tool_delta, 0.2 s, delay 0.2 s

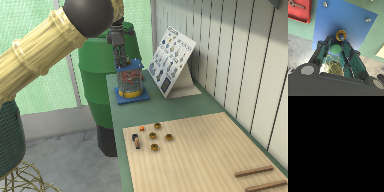R -137 368 1049, 0 100 0, 23 0 -97, 35. Base. Camera 555, -3 47 88, 100 6 0

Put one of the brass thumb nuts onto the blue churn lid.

R500500485500500500500 B500500500
